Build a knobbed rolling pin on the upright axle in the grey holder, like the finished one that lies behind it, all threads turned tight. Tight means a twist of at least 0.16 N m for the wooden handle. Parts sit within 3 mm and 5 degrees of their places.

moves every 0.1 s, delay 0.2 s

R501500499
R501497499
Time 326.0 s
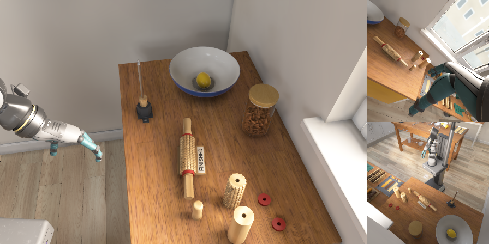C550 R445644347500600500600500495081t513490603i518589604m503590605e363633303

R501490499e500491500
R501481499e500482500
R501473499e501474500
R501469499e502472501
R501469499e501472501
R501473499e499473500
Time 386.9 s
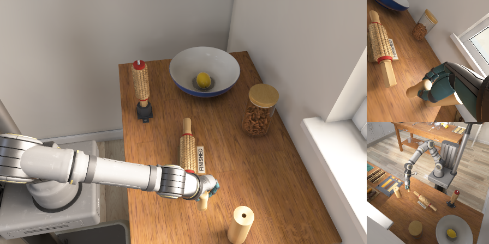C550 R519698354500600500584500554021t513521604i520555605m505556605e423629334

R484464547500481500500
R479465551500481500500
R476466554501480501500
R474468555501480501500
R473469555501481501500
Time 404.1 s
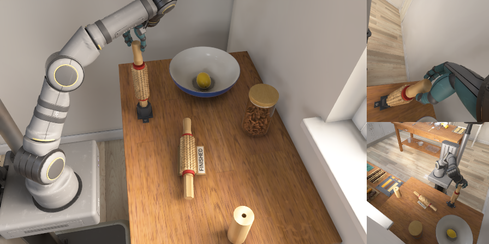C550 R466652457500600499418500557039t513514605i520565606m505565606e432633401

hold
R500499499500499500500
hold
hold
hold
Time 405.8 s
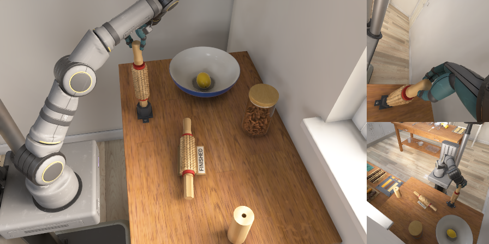C550 R466652457500600500413500550022t513521604i520556605m505556606e435634400

R500499498500548500500
R500499497500560500500
R500499497500565500500
R501499498501566500500
R501499498501567500500
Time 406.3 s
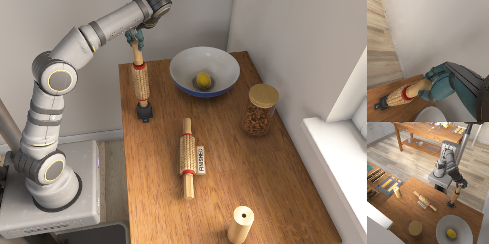C550 R466652457500600499451501587021t512522604i520555605m505556605e420622387

R501500498501567499500
R501499499501567499500
R501499500501567499500
R501499500501567499500
R501499500500567499500t504519494m499489496
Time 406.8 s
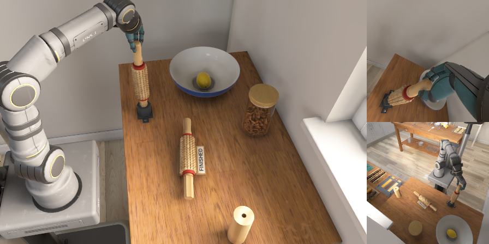C550 R466652456499600499544501590021t512522604i520555605m505556605e410618370

R502499500500567499500
R502499500500568499500
R502499500500568499500
R502499500500568499500
R501499499499561499500
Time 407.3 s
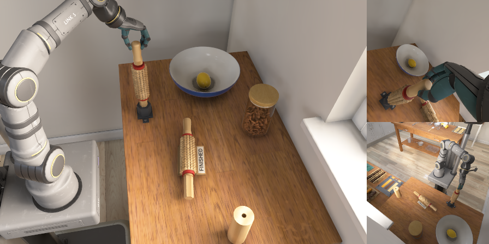C550 R466652456498600500599502516021t513522604i520555605m505555605e411619381

R500499499499545499500
R500500499499529499500
R500500498500518500500
R501499498500514500500
R501499499500512500500
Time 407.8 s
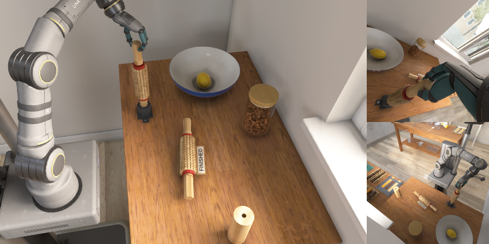C550 R466652457500600500586500449021t513522604i520556605m505555605e414626397

R501499499499512500500
R501499499500512500500
R501500499500512500500
R502501498500513501500
R503502498499513501500e497515521
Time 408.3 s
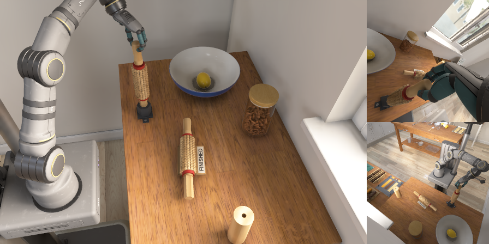C550 R466652457500600500575500434021t513522604i520556605m505555605e416629403

R501500499500511501500e490516523
R499499500500506499500
hold
R500499499
hold
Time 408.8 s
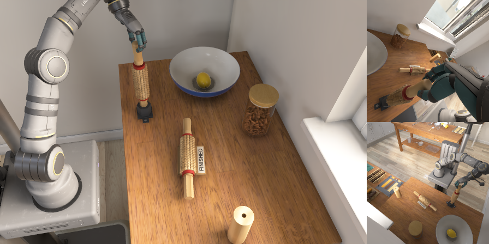C550 R466652457500600500564500424021t513521604i520555605m505555605e414634410

hold
R501499499500493500500t501517495i498492498m500492497
R501499498500482500500t500507498i499497499m500497499
R501499498500463500500t500499500i500501500m500501500
R501499498500446500500t500499500m500501500
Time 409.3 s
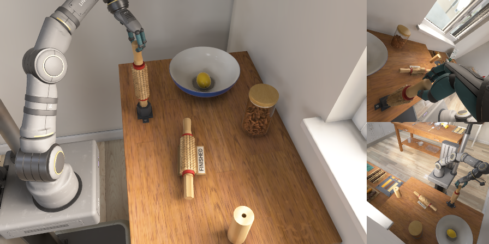C550 R466652457500600500570500428022t513521604i520556605m505555605e412632408

R500499498500434500500t500499500i501501500m500502500
R500500499500429500500t500498500i500502500m500502500
R500500500501428500500t499496500i500505500m500505500
R500500500501428500500t499494500i500507500m500508500
R500499499501428500500t499496500
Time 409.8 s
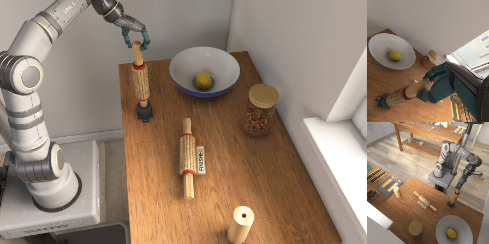C550 R466652456499600499600501509028t514518604i520559605m505558606e409619381

R501499498501428500500m501504500
R502499498501429500500
R503499499502431500500
R503498500502431500500
R502497501502429500500e508510556
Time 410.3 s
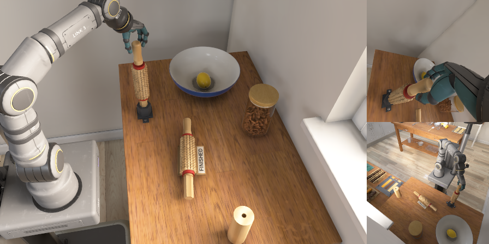C550 R466653456499600498543502590038t513514604i520565605m506565606e412618370

R502496501503427500500
R501497502503428500500
R502499500502442501500
R502501499501459501500
R501501498500472501500
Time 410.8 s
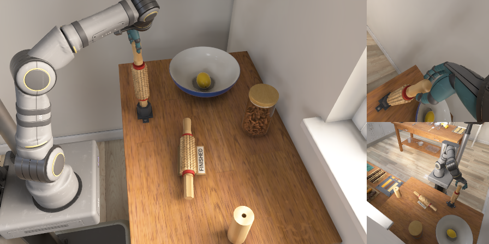C550 R466652457501600500449501586038t513514604i520565605m506565606e419625393

R500500498500479501500
R500500498500481501500
R501500499500482500500
R501501499500482501500e521513506
R501500499500483500500e525511498
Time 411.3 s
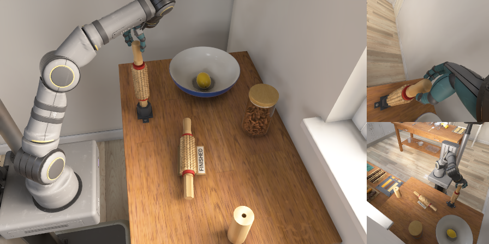C550 R466652457500600500422500563038t513514604i520565605m506565606e428631400

R501499498500488500500
hold
hold
hold
hold
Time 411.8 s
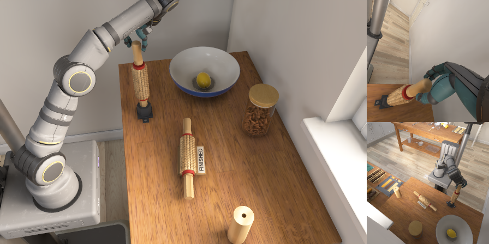C550 R466652457500600500413500550038t513514604i520565605m506565606e435634400

Rt500504500i500497500m500497500
Rt500506500i500495500m500494500
hold
Rt500505500i500495500m500494500
Rt500504500i500495500m500494500
Rt500504500m500494500
Rt500499500i500495500m500499499
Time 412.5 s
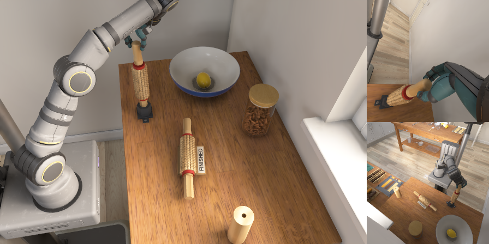C550 R466652457500600500413500550026t513520605i520559605m506558606e435634400

Rt500503499i499499500m500497499
Rt501511497i499496499m499494497
Rt501519495i499494498m499491497
R501499499500504500500t502521494i499492497m499490496
R501499499500521500500
R500499499500542500500i498491497m500490496
R499499498500558500500
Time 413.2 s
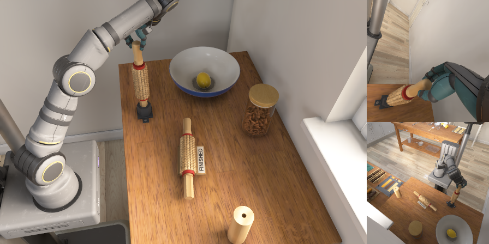C550 R466652457500600500417500556021t513522604i520556605m505556605e433632398

R500499497500564500500
R501499497501566500500
R501499498501567500500
R501499498501567500500
R501499499501567500500
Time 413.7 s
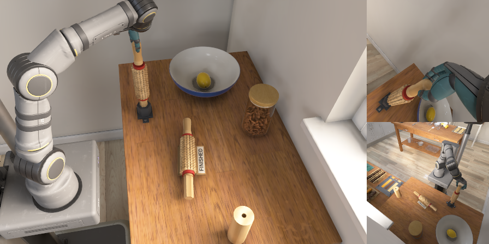C550 R466652456500600499491501600021t513522604i520556605m505556605e415619379

R501499499501567499500
R501499500501567499500
R501499501501567498500
R502499501500567499500
R502499500500568499500
